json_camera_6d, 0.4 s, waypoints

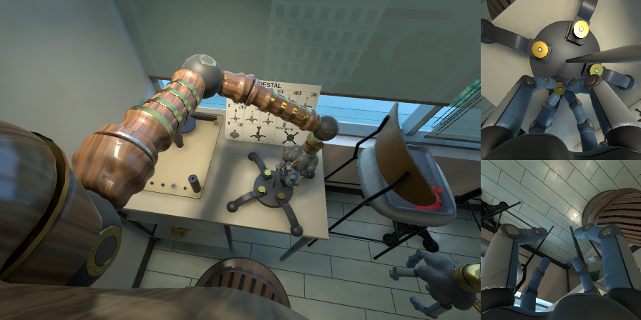R 557 394 658, 0 55 84, -95 -26 17, 80, tips 0 -50 179, 50 0 179, 0 50 179, -50 0 179. L 200 73 872, -27 63 73, -96 -17 -21, 19, tips 0 18 177, 22 -4 179, -4 -20 178, -18 4 178. Base. Camera 1701, 0 -55 -84
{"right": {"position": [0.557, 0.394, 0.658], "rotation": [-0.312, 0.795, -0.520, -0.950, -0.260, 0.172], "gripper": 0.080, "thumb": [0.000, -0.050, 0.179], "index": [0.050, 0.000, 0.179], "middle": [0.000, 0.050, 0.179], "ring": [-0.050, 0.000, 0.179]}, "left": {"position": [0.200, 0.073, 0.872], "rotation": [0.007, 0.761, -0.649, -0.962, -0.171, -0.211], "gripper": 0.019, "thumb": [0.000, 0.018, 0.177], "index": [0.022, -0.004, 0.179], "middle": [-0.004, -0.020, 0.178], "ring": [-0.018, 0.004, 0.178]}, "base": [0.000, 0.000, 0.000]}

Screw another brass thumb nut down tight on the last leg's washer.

{"right": {"position": [0.557, 0.394, 0.658], "rotation": [-0.312, 0.795, -0.520, -0.950, -0.260, 0.172], "gripper": 0.079, "thumb": [0.000, -0.050, 0.179], "index": [0.050, 0.000, 0.179], "middle": [0.000, 0.050, 0.179], "ring": [-0.050, 0.000, 0.179]}, "left": {"position": [0.199, 0.075, 0.873], "rotation": [0.004, 0.759, -0.651, -0.963, -0.173, -0.208], "gripper": 0.024, "thumb": [0.000, 0.020, 0.177], "index": [0.025, -0.004, 0.179], "middle": [-0.004, -0.023, 0.178], "ring": [-0.021, 0.004, 0.178]}, "base": [0.000, 0.000, 0.000]}
